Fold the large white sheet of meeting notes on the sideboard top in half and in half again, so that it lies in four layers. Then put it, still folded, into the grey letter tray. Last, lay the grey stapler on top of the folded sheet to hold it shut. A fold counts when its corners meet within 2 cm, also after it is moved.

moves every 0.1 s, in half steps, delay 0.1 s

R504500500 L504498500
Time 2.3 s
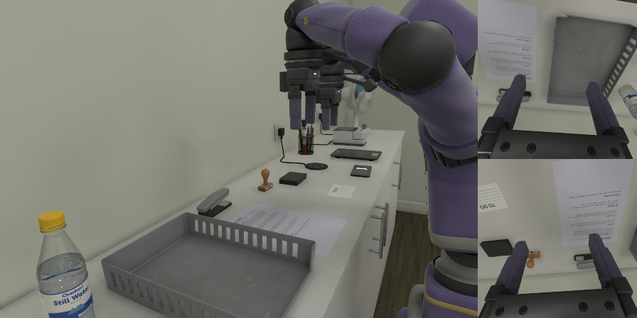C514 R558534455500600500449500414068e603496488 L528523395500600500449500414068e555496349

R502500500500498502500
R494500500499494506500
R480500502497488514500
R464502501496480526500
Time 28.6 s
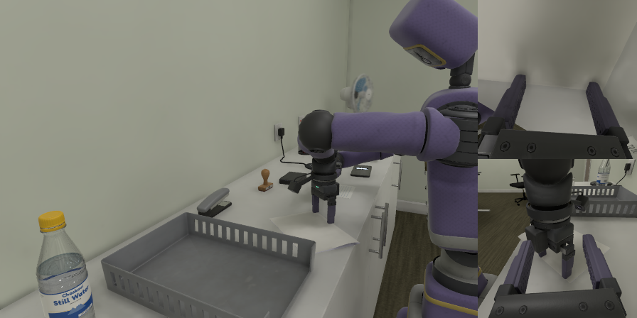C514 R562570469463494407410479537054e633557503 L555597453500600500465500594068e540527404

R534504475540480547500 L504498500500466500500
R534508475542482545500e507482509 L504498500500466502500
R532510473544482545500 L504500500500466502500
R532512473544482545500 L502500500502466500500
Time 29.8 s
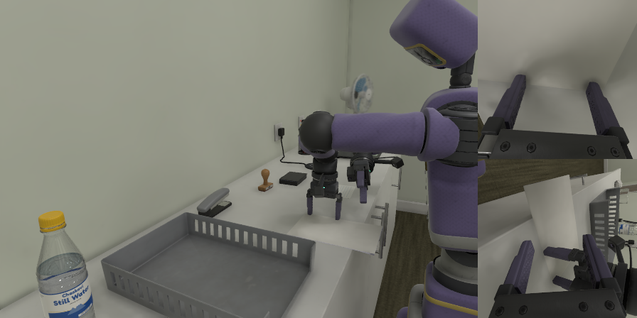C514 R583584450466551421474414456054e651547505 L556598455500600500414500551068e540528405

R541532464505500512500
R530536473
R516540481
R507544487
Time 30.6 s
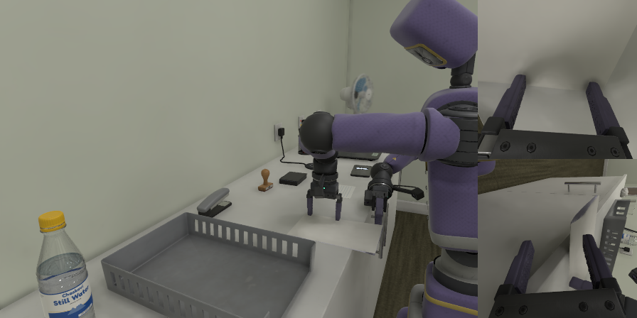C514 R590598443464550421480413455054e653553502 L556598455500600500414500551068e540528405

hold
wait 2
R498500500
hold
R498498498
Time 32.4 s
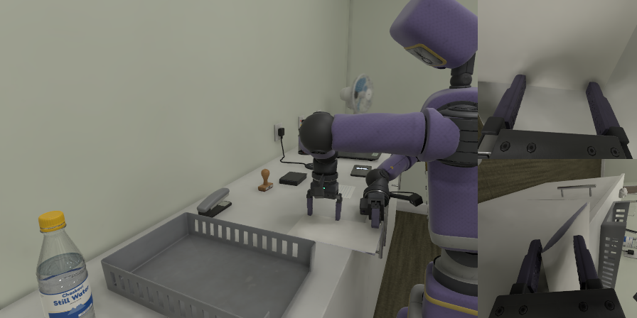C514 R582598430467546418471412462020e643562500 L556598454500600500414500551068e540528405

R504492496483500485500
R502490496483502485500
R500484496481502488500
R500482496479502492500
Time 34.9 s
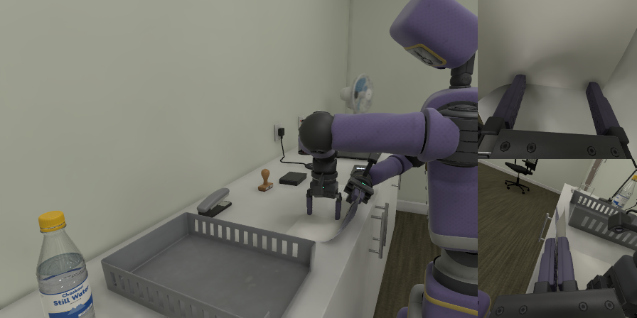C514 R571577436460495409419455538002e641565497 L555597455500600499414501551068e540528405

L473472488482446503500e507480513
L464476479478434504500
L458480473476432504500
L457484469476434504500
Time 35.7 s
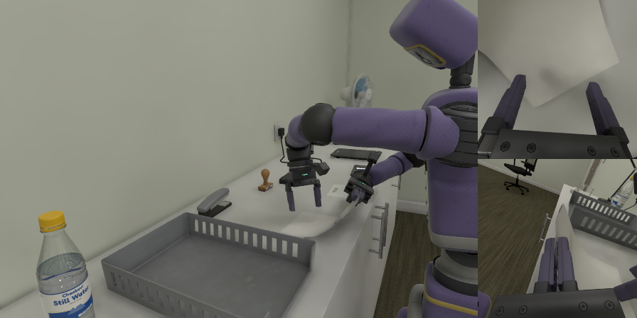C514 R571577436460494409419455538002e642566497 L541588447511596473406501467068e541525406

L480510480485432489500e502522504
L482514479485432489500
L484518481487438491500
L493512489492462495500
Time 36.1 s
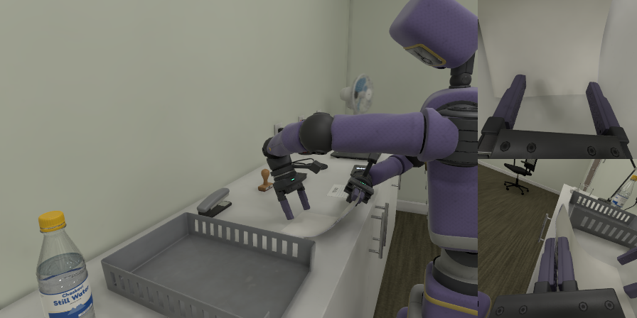C514 R571577436460494409419455538002e642565497 L535591443536590474440501420068e540531406

L500502494
R502498498
hold
hold
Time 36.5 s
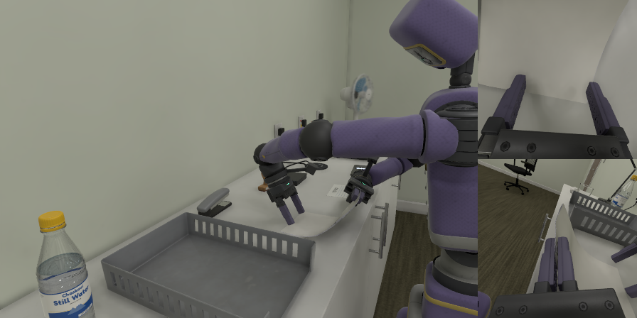C514 R571577435460494409419455538002e642565497 L535592442540588476449500414068e541532406

hold
L494510502500508500500
L489520509500514500500
L495522506500512500500
R498498500498500498500 L502518500
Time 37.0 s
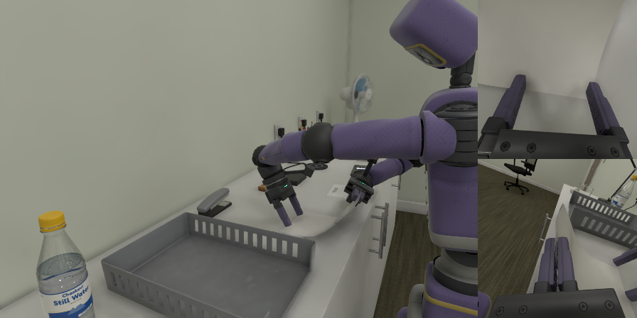C514 R571577435460494409419455538002e642565497 L533594443539588474444500417068e543535410

R486494503491504487500
R473488508484510477500 L503502494
R467488513482512473500
R467490515482512471500
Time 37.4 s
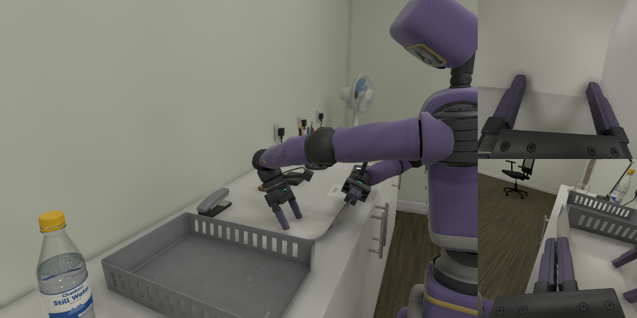C514 R568576437456492410417465544002e640566497 L533597444538588473442500418068e545537412

R467492515480514472500
R469496513480514472500
R471498512482512471500
R473498514482510471500
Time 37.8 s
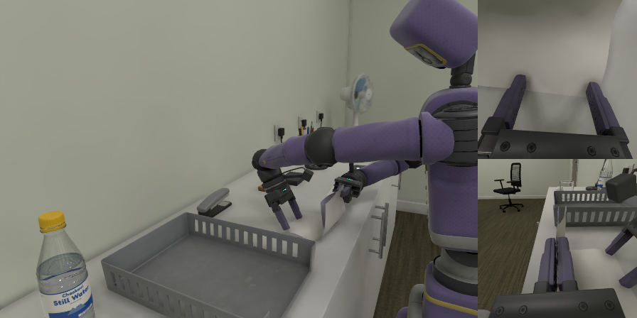C514 R560575441445490417417494556002e638566497 L533597444538588473442500418068e545537412

R473500516482508471500
R475504514481508469500
R477506514479508470500
R477508514481508469500
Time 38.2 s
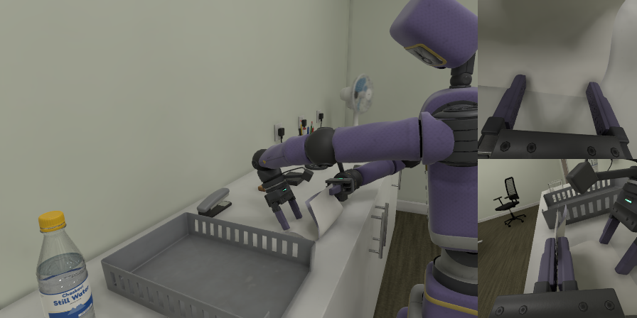C514 R554575445438491422422521559002e636566497 L533597444538588473442500418068e545537412

R479508514482506471500
R479508514481506469500
R479510512483508469500
R481514512483508469500
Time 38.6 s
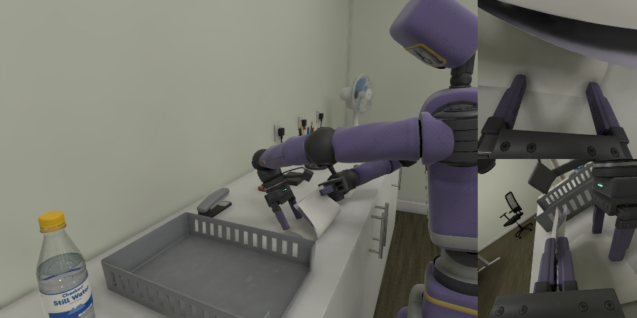C514 R549577448433495426433547558002e633564498 L533597444538588473442500418068e545537412

R483518511483506469500
R483520511483506469500
R483520511485506469500
R485520509485506467500
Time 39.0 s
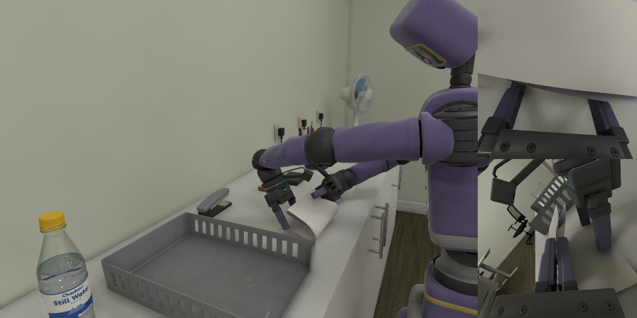C514 R546581451429501429447566554002e631563499 L533597444538588473442500418068e545537412

R487522509485506467500
R489522507487506469500 L504498496
R492514503492504481500 L500486498
L494468502502500504500
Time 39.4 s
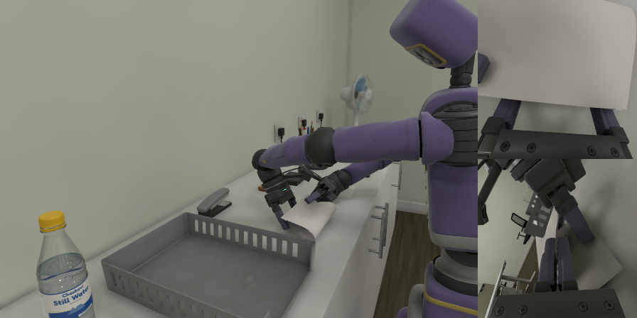C514 R542587454428511432469583547002e626560500 L532597444538588473442500418068e545537413

L485440507507500509500
L481420508511500517500
L498430498514498523500e474432452
L521450488516498525500e473436436
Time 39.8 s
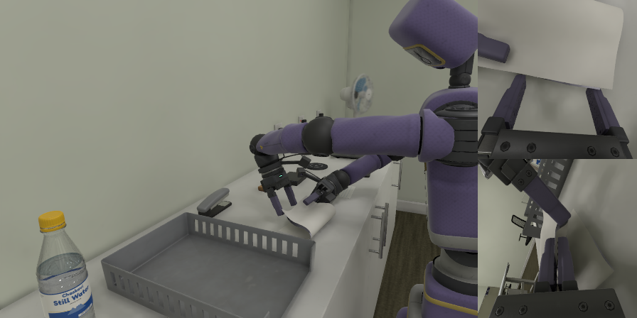C514 R542587454428512432470583547002e627560500 L528583447530593478442499418068e541525406

Re492502499 L541466485518498525500e483444435
R502498498 L561482485520496526500
L575500488520496526500
L576526500518498523500
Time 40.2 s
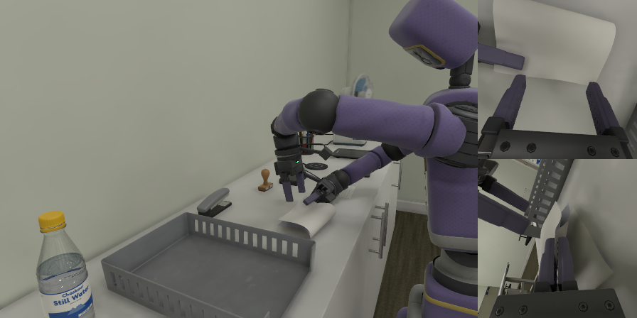C514 R542587454428512432470583547002e627560500 L536578444513599490444499417068e538515395

L563540507511498517500
L535538505507498507500
R500502500498500496500 L512530499
R496512500495502486500 L502526496
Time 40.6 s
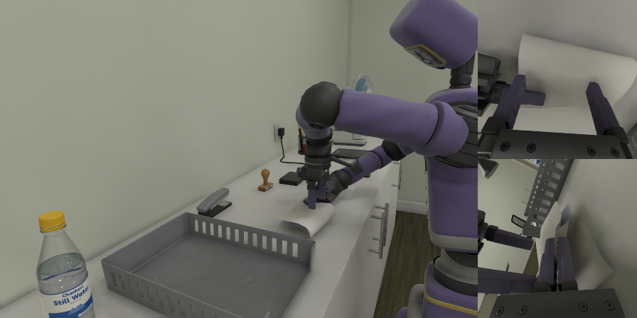C514 R542587454428512432470583547002e626560500 L549584445499600500445500416068e538514395

R494520502492502479500 L502526498
R494522504492504475500 L502526498
R498518502492504473500 L502526498e501512510
R500516502492504473500 L504526498
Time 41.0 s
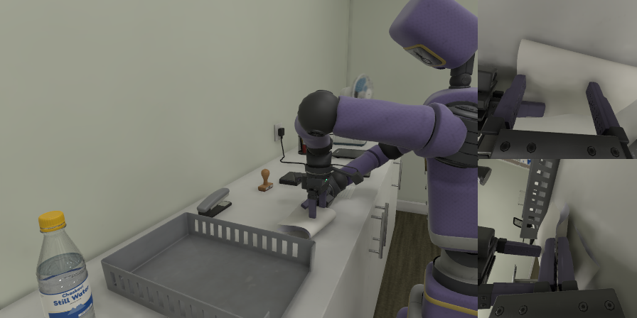C514 R540591455429519433485590542002e623557501 L549591445500600500445500416068e538518396

R502514500490502471500 L504526498
R504516500489502469500 L502526498
R506514498489502469500 L502522498
R508512497487502469500 L502512498
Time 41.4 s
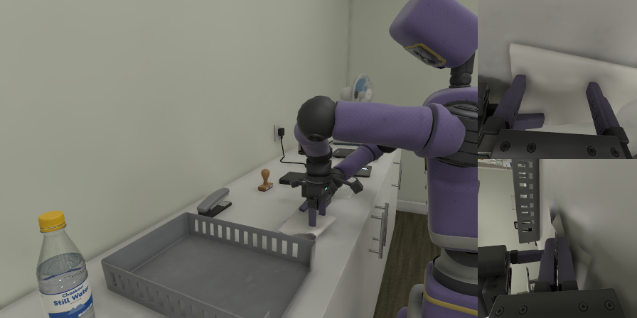C514 R540594455434531432507593536002e618551502 L549597445500600500446500416068e538521398

R506508500490502473500e474474502
Re480480502
R504502498500500494500
hold
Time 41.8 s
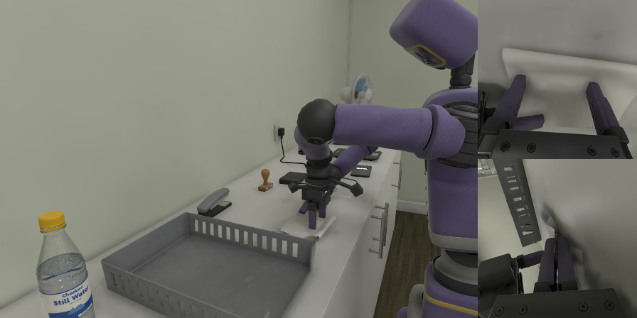C514 R540595455437536431521593530002e615548503 L549597445500600501446501416068e538521398

hold
L502492496
L502482496
L502476498
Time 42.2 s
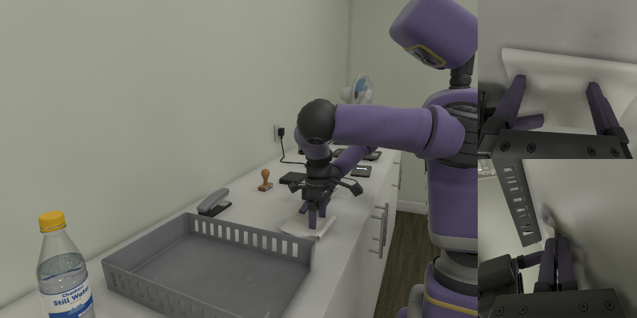C514 R540595455438536431522593529002e615548503 L549597445500600501446501416068e538521397

R504502498 L502476498
L502486498
hold
hold
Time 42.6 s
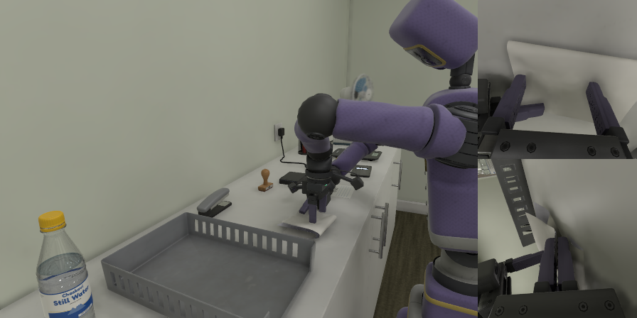C514 R540595455438537431522593529002e615547503 L549593445500600500445500416068e538519397

hold
L502498498
L502498500
hold
L502500500
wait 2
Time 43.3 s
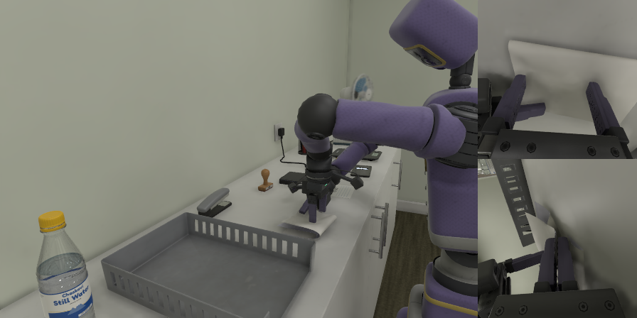C514 R540595455438537431522593529002e615547503 L549593445500600500445500416068e538519397

hold
R504504498
Re495500492 L500500498e503496508
Re493496487 Le505492510
Re493494485 L502500498e505492510
Re493494483 Le505494510
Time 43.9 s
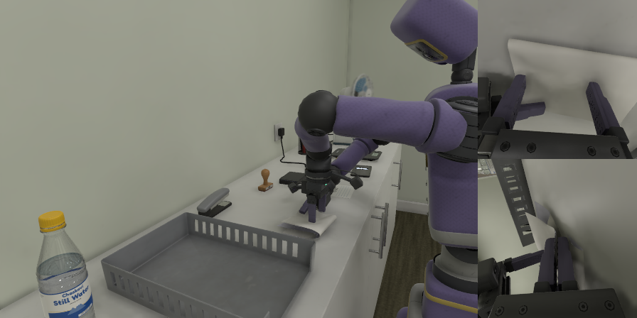C514 R540595455438536431522593529002e615546501 L549593445500600500445500416068e539517398

Re490492479 Le505492510
R502506498e490490475 Le507490511
Re490490473 Le507490511
Re490490473 Le507492509
